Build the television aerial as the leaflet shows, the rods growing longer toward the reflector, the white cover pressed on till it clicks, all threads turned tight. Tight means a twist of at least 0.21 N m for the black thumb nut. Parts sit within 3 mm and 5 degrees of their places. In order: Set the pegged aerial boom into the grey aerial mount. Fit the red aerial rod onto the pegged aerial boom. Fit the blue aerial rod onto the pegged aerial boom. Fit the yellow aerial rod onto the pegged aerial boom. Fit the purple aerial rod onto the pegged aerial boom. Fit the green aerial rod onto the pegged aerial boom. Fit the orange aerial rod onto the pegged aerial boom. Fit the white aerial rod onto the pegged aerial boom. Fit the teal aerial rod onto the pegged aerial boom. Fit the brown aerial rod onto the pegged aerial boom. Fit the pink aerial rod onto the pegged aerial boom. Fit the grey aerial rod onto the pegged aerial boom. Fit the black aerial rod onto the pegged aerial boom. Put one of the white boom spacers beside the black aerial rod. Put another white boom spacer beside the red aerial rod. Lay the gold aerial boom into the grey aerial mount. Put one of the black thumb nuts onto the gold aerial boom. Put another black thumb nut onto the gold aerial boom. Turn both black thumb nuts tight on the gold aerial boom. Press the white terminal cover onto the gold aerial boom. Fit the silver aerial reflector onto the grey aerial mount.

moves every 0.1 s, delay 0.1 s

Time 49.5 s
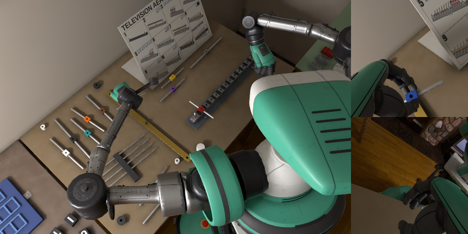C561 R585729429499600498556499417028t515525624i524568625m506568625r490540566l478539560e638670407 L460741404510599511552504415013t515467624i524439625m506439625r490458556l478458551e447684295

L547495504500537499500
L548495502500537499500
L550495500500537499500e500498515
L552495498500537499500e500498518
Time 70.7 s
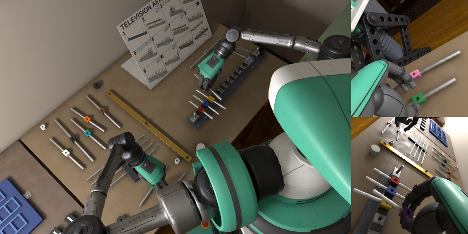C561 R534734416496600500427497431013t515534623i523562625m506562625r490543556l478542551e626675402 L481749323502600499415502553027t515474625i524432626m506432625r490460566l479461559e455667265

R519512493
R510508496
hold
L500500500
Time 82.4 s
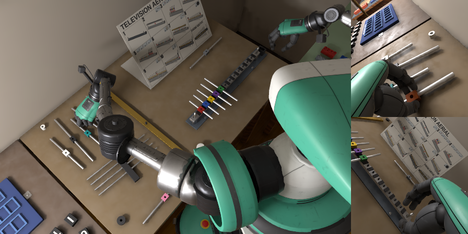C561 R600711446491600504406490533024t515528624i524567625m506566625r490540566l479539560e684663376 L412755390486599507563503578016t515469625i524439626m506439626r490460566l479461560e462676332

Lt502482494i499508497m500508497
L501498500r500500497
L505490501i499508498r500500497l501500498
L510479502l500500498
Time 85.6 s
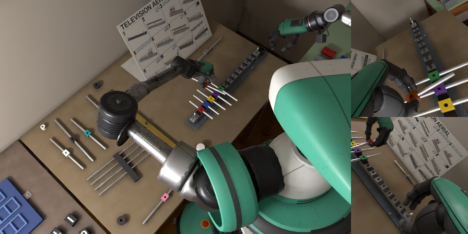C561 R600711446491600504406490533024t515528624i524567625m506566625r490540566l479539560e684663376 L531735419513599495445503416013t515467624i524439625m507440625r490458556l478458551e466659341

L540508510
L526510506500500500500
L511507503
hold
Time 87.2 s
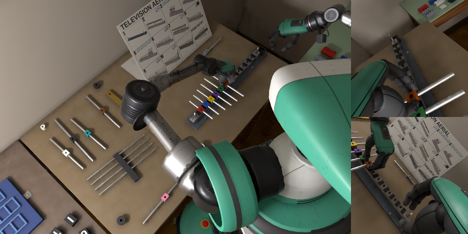C561 R601711446491600504406490533024t515528624i524567625m506566625r490540566l479539560e684663376 L553742425513599495432505427013t515467624i524439625m507440625r490458556l478458551e477664352

Lt500501500i500499500m500499500
Lt500502500i500498500m500498500
L500501499t500503500i500498500m500497500
L500498499t500504500i500497500m500497500
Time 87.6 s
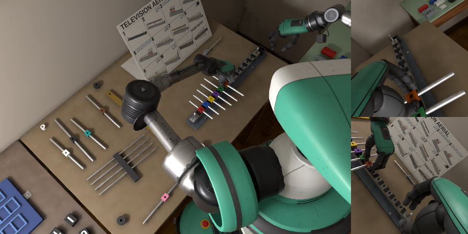C561 R601711446491600504406490533024t515528624i524567625m506566625r490540566l479539560e684663376 L553742425513599495432505427016t515468624i524437626m507438625r490458556l478458551e478665352

L500494499t500505500m500497500
L500490499
L499487500t500505501
L498484500t500502501i500499500m500499500r500501502l500501501e497491498
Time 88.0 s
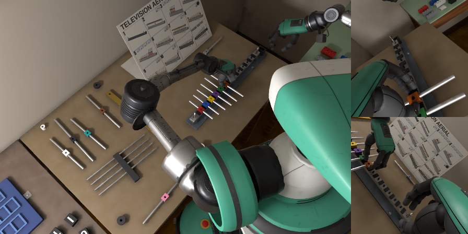C561 R600711446491600504406490533024t515528624i524567625m506566625r490540566l479539560e684663376 L553740424513599494432505427023t515472624i524434626m507435625r490458556l478458551e477664352

L492483497t500500501r500503503l501502505e493489494
L483484493r500501506l500501503e486491488
L468487489499500499500t500499500l501501505e477496479
L454492485499499499500r500501503l501501504e471501471
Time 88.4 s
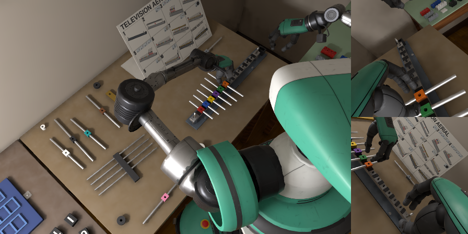C561 R601711446491600504406490533024t515528624i524567625m506566625r490540566l479539560e684663376 L548733423513599495432505427024t515473625i524434626m507434625r490460561l478460555e474660349

L442497485500492500500r500500502e467497462
L437502484500483501500r500500502l500501502e470491460
L436506483500473502500r500500502l500500502
L438505484500467502500r500500502
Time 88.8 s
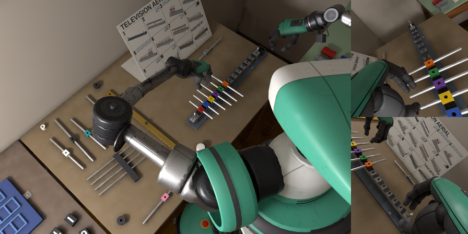C561 R600711446491600504406490533024t515528624i524567625m506566625r490540566l479539560e684663376 L528733417514599496441505419024t515473625i524434626m507434625r490460564l479461558e462658335

L442505484500464502500r500500502
L446505485499463502500
L449505485500463502500
L451505485500463502500
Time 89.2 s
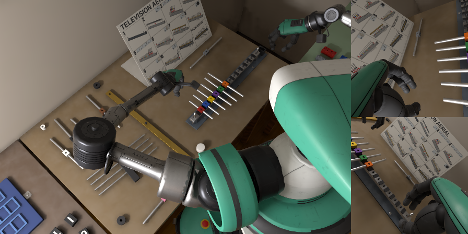C561 R601711446491600504406490533024t515528624i524567625m506566625r490540566l479539560e684663376 L504735411512599503485504401024t515473625i524434626m507434625r490460566l479461560e454655319

L454504485499462503500
L455504485499462503500e496505485
L457504484499462503500e498503491
L457504483498463502500e499501495
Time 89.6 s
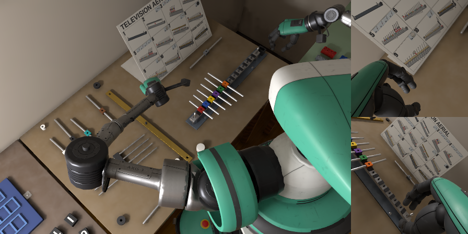C561 R600711446491600504406490533024t515528624i524567625m506566625r490540566l479539560e684663376 L485736405508599507536504407024t515473625i524434626m507434625r490460566l479461560e451660308

L458504483498463502500
L458504482498462502500
L459504480498462502500
L459504480497462502500
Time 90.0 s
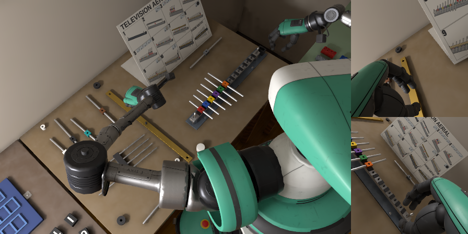C561 R600711446491600504406490533024t515528624i524567625m506566625r490540566l479539560e684663376 L466738397502600508582503443024t515473625i524434626m507434625r490460566l479461560e450661306

L460504478497463501500
L460504478497463501500e501501505
L459504476497463501500e501499505
L458504475498462501500e501500505
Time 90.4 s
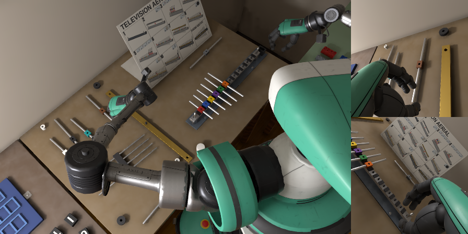C561 R600711446491600504406490533024t515528624i524567625m506566625r490540566l479539560e684663376 L451740389498600506599503484024t515473625i524434626m507434625r490460566l479461560e450662306

L457504472498462500500e500502502
L456504470498463500500e500503501
L453504468498463499500e500504500
L450505466498464499500e500504500
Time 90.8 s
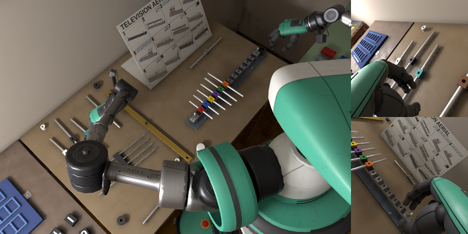C561 R600711446491600504406490533024t515528624i524567625m506566625r490540566l479539560e684664376 L432742376497600501591502542024t515473625i524434626m507434625r490460566l479461560e450662307

L448506464498467499500e500504498
L447506463498473500500e500504496
L450508467499484500500
L456511472
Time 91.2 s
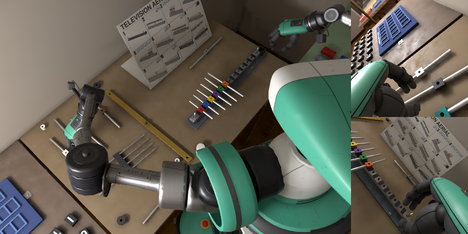C561 R600711446491600504406490533024t515528624i524567625m506566625r490540566l479539560e684663376 L413744363499600499568502574024t515473625i524434626m507434625r490460566l479461560e450664306

L468512479
L479510487
L490506495
hold
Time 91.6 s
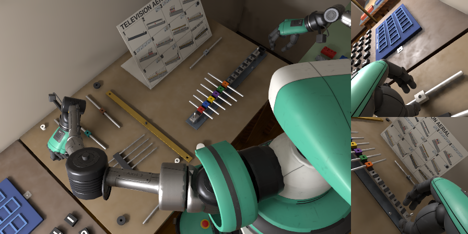C561 R600711446491600504406490533024t515528624i524567625m506566625r490540566l479539560e684663376 L399749354499600498563502577024t515473625i524434626m507434625r490460566l479461560e450666304

L500500501
L500500500
hold
L500503500501500501500t500502500i500499500m500498501
L499509502
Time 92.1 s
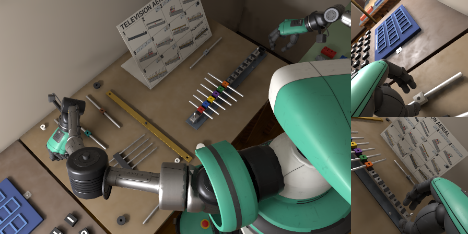C561 R600711446491600504406490533024t515528624i524567625m506566625r490540566l479539560e684663376 L398750354499600498564502577024t515473625i524434626m507434625r490460566l479461560e450667305

L499513503t500501500m500498500
L499513502500500501500
L500509501
L500504500
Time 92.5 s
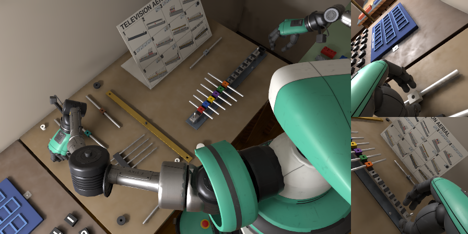C561 R600711446491600504406490533024t515528624i524567625m506566625r490540566l479539560e684663376 L398754354497600499564503577027t515474625i524433626m507432625r490460566l479461560e450668307

hold
hold
Lt500494500i500506500m500505500
Lm500511500
Lt500494500i500507500
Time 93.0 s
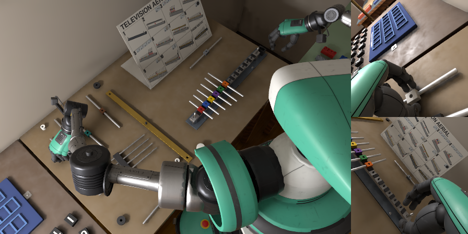C561 R600711446491600504406490533024t515528624i524567625m506566625r490540566l479539560e684663376 L398755354497600499564503577025t515473625i524434626m507433625r490460566l479461560e451669307

Lt500495500i500506500m500505500
Lt500496499i499503499m500501499
Lt501489497i499504498m499503498r500499498l500500498
Lt501483494i498507497m499507496r500500497
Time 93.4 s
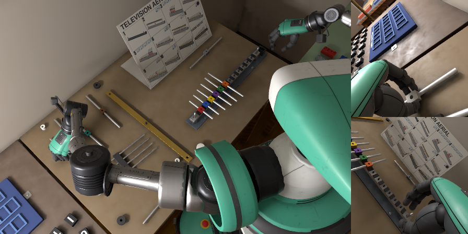C561 R600711446491600504406490533024t515528624i524567625m506566625r490540566l479539560e684663376 L398755354497600499564503577015t515470625i524440626m507440626r490460566l479461560e451669307

Lt502482494i499508497r500500497l501500497
L502495501i498510497m500509496r500500497
L505485502r500500497l501499497
L514473506r500500497
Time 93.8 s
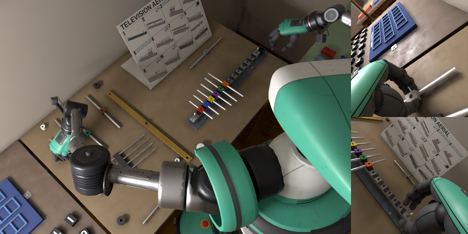C561 R600711446491600504406490533024t515528624i524567625m506566625r490540566l479539560e684663376 L398755355497600499564503577013t515468624i524440625m506440625r490460563l479461557e451669307

L525465512r500500497l500500498
L538467518500504499500t501483494i499509497r500500497l500500498e499485492
L549476524500511499500
L557486527499519500500r500499498l500499498
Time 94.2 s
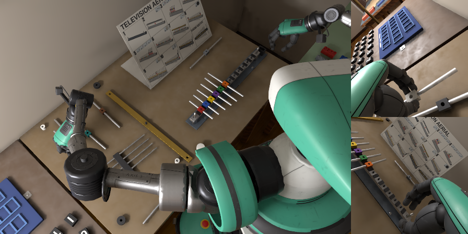C561 R600711446491600504406490533024t515528624i524567625m506566625r490540566l479539560e684663376 L407743359497600499565502576013t515468624i524440626m507440625r490460559l479460554e450664303

L561495528499528500500
L560498528499534499500
L558498527500536499500r499499499l500499499e500496502
L555498525500537499500e500496503
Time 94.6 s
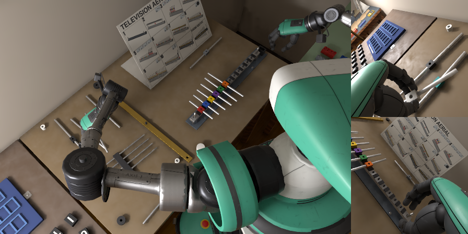C561 R600711446491600504406490533024t515528624i524567625m506566625r490540566l479539560e684663376 L430739370496600500588503548013t515468624i524440626m507440625r491459557l479459552e450663303

L553498524500538499500e501496505
L550499523500538499500r500499499l500500499
L548498523500537499500
L547499521500537500500
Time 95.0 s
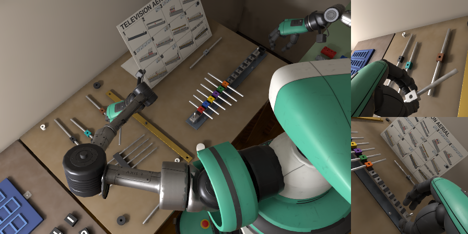C561 R600711446491600504406490533024t515528624i524567625m506566625r490540566l479539560e684663376 L452738381497600501600503498013t515468624i524440626m507440625r490458556l478458551e450661305

L546499521500537500500
L545499521500538499500e501495506
L545498522500538499500
L545498521500538499500
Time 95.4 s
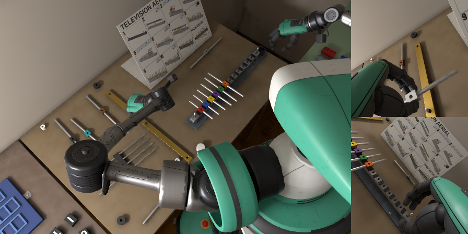C561 R600711446491600504406490533024t515528624i524567625m506566625r490540566l479539560e684663376 L469738388497600502589504454013t515468624i524440626m507440625r490458556l478458551e450661307

L545498521500537499500
L545498521501537499500
L545498522501537499500e506495518
L546499523501538499500e507492521
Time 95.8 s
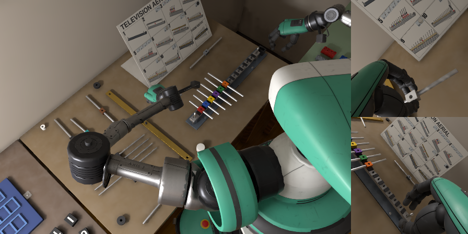C561 R600711446491600504406490533024t515528624i524567625m506566625r490540566l479539560e684663376 L487737397498600502553503415013t515468624i524440626m507440625r490458556l478458551e451660312

L547498524500538499500
L549498525500538499500
L551497526501537499500e518490537
L555497527501537499500t503483495r500499500
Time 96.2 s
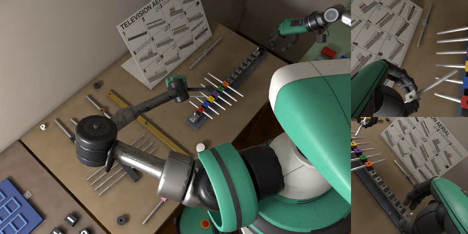C561 R600711446491600504406490533024t515528624i524567625m506566625r490540566l479539560e684663376 L507736406499600503502503400013t515468624i524440626m507440625r490458556l478458551e455656322

L557497528500536499500
L559496530501533499500
L560497531501528499500e541498546
L559500529501519499500e541506541
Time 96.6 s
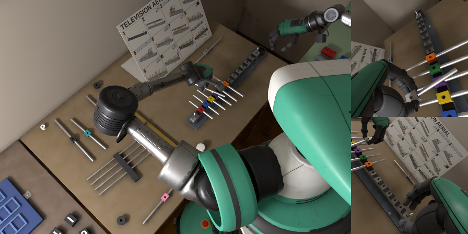C561 R600711446491600504406490533024t515528624i524567625m506566625r490540566l479539560e684664376 L532736418501600503448503415013t515468624i524440626m507440625r490457556l478458551e467651340

L554502527e540509535
L543508521e535509527
L529510516
L516508510
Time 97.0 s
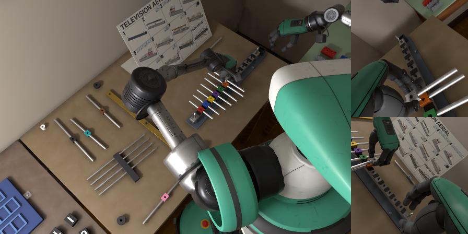C561 R601711446491600504406490533024t515528624i524567625m506566625r490540566l479539560e684663376 L554737428502600503434503425013t516468624i524440626m507440625r490457556l478458551e482654355

L507504504
hold
L499499501
hold
